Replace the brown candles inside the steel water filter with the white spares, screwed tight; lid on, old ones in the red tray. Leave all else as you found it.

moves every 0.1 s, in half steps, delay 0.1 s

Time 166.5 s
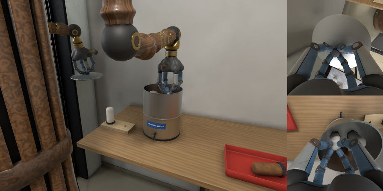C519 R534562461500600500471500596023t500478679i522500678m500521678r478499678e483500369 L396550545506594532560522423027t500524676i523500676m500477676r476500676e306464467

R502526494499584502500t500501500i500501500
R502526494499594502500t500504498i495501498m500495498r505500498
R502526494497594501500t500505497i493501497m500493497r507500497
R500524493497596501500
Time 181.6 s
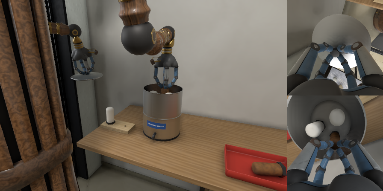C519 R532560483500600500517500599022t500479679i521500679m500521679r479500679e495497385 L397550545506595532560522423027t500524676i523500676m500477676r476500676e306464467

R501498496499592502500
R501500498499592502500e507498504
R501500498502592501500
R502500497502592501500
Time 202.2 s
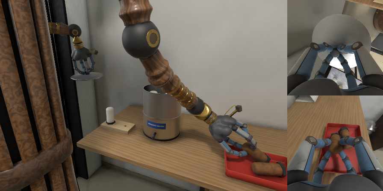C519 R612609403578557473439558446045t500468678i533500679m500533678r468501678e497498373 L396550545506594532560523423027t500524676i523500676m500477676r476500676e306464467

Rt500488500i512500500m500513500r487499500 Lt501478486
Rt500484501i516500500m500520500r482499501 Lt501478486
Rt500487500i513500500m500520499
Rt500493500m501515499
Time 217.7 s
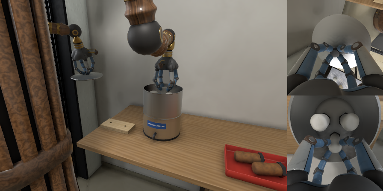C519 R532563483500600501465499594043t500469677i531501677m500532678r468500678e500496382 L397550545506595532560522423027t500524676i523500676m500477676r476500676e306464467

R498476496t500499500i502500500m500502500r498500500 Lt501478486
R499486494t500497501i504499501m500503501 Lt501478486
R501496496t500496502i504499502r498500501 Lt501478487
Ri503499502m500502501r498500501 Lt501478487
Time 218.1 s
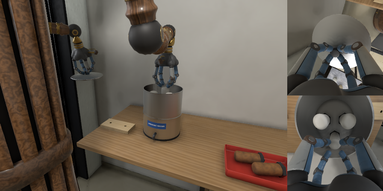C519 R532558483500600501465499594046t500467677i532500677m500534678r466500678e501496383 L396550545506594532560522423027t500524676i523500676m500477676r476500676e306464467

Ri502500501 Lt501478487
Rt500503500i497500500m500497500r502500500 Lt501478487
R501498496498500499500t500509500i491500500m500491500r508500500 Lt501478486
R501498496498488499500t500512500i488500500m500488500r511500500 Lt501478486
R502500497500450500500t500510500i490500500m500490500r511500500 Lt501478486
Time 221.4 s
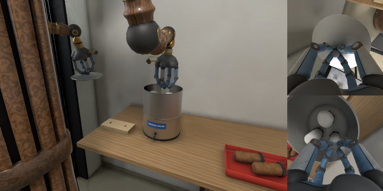C519 R532561483500600500554500584022t500479679i521499678m500521678r479500679e499496384 L396550545506594532560522423027t500524676i523500676m500477676r476500676e306464467

R499512494500594500500r499499501 Lt501478487
R499512494500594500500 Lt501478487
R502514494500596500500 Lt501478486
R501514496500596500500 Lt501478486
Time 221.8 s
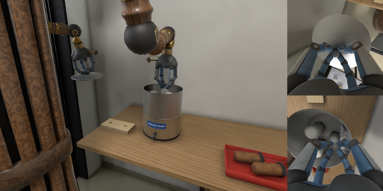C519 R532561483500600500596500527023t500478679i522500679m500521678r478500679e497496385 L396550545506594532560523423027t500524676i523500676m500477676r476500676e306464467

R499512494500594500500 Lt501478486
R499512494500594500500 Lt501478487
R501514496500596500500t500501499 Lt501478487
R502514494500596500500i501501500 Lt501478486
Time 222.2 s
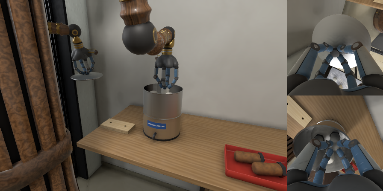C519 R532561483500600500590500457023t500478679i521500680m500521678r478500679e496496385 L396550545506594532560523423027t500524676i523500676m500477676r476500676e306464467

R499512494500594500500 Lt501478486
R501512496500594500500i500501500r500499501e503500499 Lt501478486r536499474
R501512496500596500500 Lt501478486
R502512494500594500500m500500501 Lt501478487
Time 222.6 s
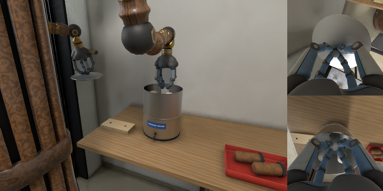C519 R532561483500600500531500405023t500479679i522500679m500521678r478500679e496496386 L396550545506594532560522423027t500524676i523500676m500477676r476500676e306464467

R501512496500562500500i499501500 Lt501478487
R501512496501524498500r501499500 Lt501478487
Lt501478486
R501512496500502500500m501500500 Lt501478486
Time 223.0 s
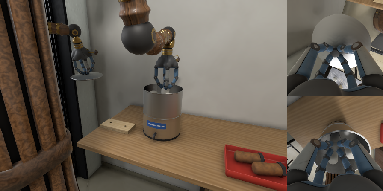C519 R532561483500600500495500400023t500479679i522500680m500521679r478500679e495496386 L396550545506594532560522423027t500524676i523500676m500477676r476500676e306464467

Ri499500499 Lt501478486
R501502496 Lt501478486
R501490496500498500500i498500499 Lt501478487
R501488496501470498500 Lt501478487
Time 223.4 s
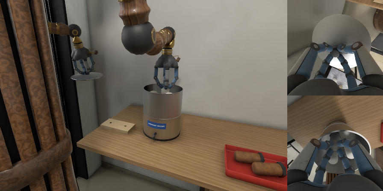C519 R532561483500600499495499400023t500479679i522500679m500521679r478499679e495497386 L397550545506595532560522423027t500524676i523500676m500477676r476500676e306464467

R501492496501432498500i499500500r500501499 Lt501478486
R500496493500412500500m499500500 Lt501478486
R501498496499408502500i501500500r500501500 Lt501478486
R499500497499408502500 Lt501478487
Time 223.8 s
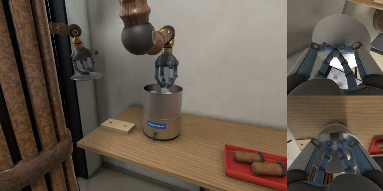C519 R532559483501600500538500408023t500479679i521500679m500521679r479500678e495497385 L396550545506595532560522423027t500524676i523500676m500477676r476500676e306464467

R502500497500408500500 Lt501478487
R501500498500408500500 Lt501478486
R501500498500408500500 Lt501478486
R501498496500408500500 Lt501478486
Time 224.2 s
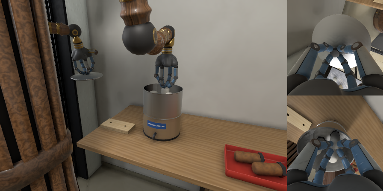C519 R532559483501600500593499464023t500479679i521500679m500521679r479500679e496496385 L397550545506595532560522423027t500524676i523500676m500477676r476500676e306464467

R501498496500408500500 Lt501478487
R501498496499408502500e516496501 Lt501478487
R501500498499406502500 Lt501478486
R504500498500408500500 Lt501478486
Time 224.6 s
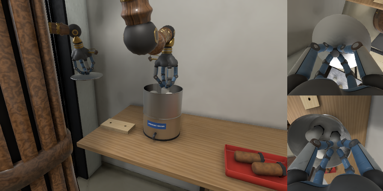C519 R532559483501600499594500534023t500479679i521500679m500521679r479500679e498496385 L396550545506594532560522423027t500524676i523500676m500477676r476500676e306464467

R499500497500408500500 Lt501478486
R499498497499408502500 Lt501478487
R501498496499408502500 Lt501478487
R501500496500408500500 Lt501478486
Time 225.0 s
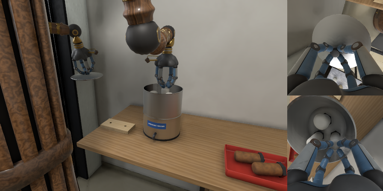C519 R532559483500600499548500588023t500479679i521500679m500521679r479500679e499496384 L397550545506595532560522423027t500524676i523500676m500477676r476500676e306464467

R501500496500408500500 Lt501478486
R499498497500406500500 Lt501478486
R502498497500406500500e520496499 Lt501478487
R502500497500404500500 Lt501478487
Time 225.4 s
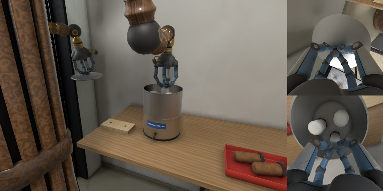C519 R532559483501600500477500597023t500479679i521500679m500521679r479500679e501496383 L396550545506595532560522423027t500524676i523500676m500477676r476500676e306464467

R502500497499404502500 Lt501478486
R499498497499404502500 Lt501478486
R501498498500404500500 Lt501478486
R501500496502404501500 Lt501478487
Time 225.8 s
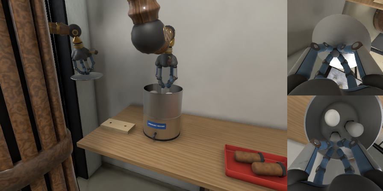C519 R532559483500600499422501563023t500479679i521500679m500521679r479500679e503495383 L397550545506595532560522423027t500524676i523500676m500477676r476500676e306464467

R501500496502404501500 Lt501478487
R501498496500404500500 Lt501478486
R499498497500404500500e527494499 Lt501478486
R501498498500404500500 Lt501478486
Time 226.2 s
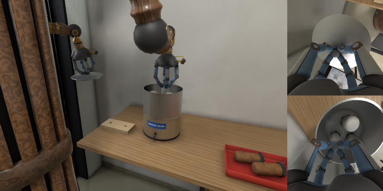C519 R532559483500600500400500493023t500479679i521500679m500521679r479500679e505495382 L396550545506595532560522423027t500524676i523500676m500477676r476500676e306464467

R502498497500402500500 Lt501478487
R501500496500400500500 Lt501478487
R501504496500416500500 Lt501478486
R502514497500456500500 Lt501478486
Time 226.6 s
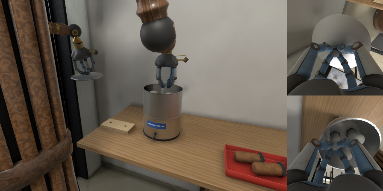C519 R532559483501600500433500426023t500479679i521500679m500521679r479500679e510494381 L397550545506595532560522423027t500524676i523500676m500477676r476500676e306464467

R501520496501506503500 Lt501478486
R501514496502556501500 Lt501478487
R501512496500590500500 Lt501478487
R501512496498600499500 Lt501478487
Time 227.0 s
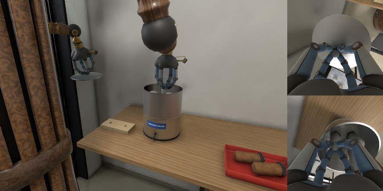C519 R532561483500600501427500432023t500479679i522499678m500521679r479501678e509494381 L396550545506594532560522423027t500524676i523500676m500477676r476500676e306464467

R502512497498600499500 Lt501478486
R502512494500600500500t500500501i499501501r500498501 Lt501478486
R502512494500600500500i499501501m500499500 Lt501478486
R501512496498600499500t500499501r499497501 Lt501478486
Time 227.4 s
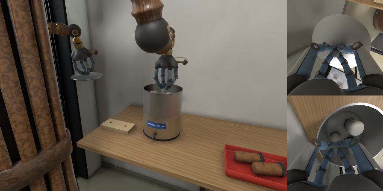C519 R532561483500600501400500501023t500479679i522499679m500522679r479502679e504495382 L396550545506595532560522423027t500524676i523500676m500477676r476500676e306464467

R501512496498600499500t500499500 Lt501478487
R501514496500600500500 Lt501478487
R501512496500600500500i499502500r500497500 Lt501478487
R501512496500600500500m500498499 Lt501478486
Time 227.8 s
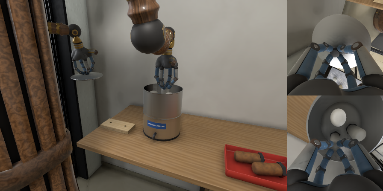C519 R532561483500600500422500562023t500479679i521499679m500522679r478501679e502496383 L396550545506594532560523423027t500524676i523500676m500477676r476500676e306464467

R502512494500600500500r501497500 Lt501478486
R502512494500598500500e497500501 Lt501478486
R502512494500596500500 Lt501478486
R502512494500596500500i499503501 Lt501478487
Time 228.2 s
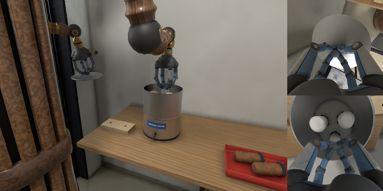C519 R532561483500600500485500599023t500478679i521499679m500522679r478500679e501496384 L396550545506594532560522423027t500524676i523500676m500477676r476500676e306464467

R501512496498596499500 Lt501478487
R501512496498596499500m501498500 Lt501478487
R502514494500596500500i499503500r502498499 Lt501478486
R500514493500594500500t500501499m501500500 Lt501478486
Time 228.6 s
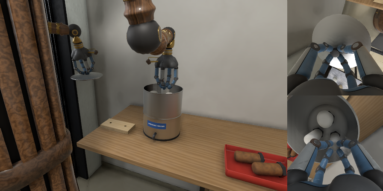C519 R532561484500600500554500584023t500478679i521499679m500521679r478499680e499496385 L396550545506594532560523423027t500524676i523500676m500477676r476500676e306464467

R500514493498594499500i500504500 Lt501478486
R500514493498596499500r503499499 Lt501478486
R500512493500596500500 Lt501478487
R500512493500594500500t500501500i500505500 Lt501478487
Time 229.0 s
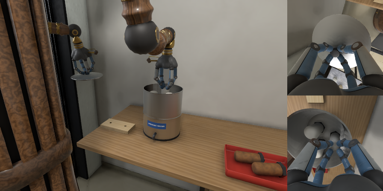C519 R532561484500600500596500527022t500478679i521499679m500521679r478499679e498496385 L396550545506594532560522423027t500524676i523500676m500477676r476500676e306464467

R499512494500594500500 Lt501478487
R499512494500596500500r503499499 Lt501478486
R501512496500596500500t500501500 Lt501478486
R501512496500594500500i498502500m499501501r503499499 Lt501478486
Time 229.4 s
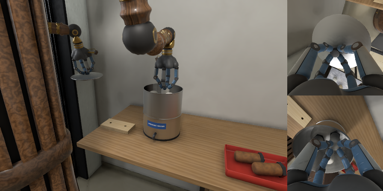C519 R532561483500600500590500457022t500479679i522501679m501521678r478500679e496496385 L396550545506594532560523423027t500524676i523500676m500477676r476500676e306464467

R501512496500594500500r504499499 Lt501478486
R501512496500596500500 Lt501478487
R501512496500596500500i498501499e501500498 Lt501478487
R501512496500592500500i498500499 Lt501478487
